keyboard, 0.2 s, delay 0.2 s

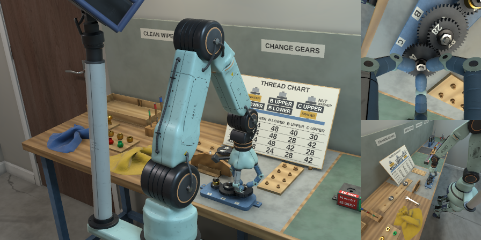R 156 809 1241, 0 100 0, 51 0 86, 19, tips 0 -18 133, 16 9 133, -15 9 133. Base. Camera 863, -3 40 91, 100 7 0

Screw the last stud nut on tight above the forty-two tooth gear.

-
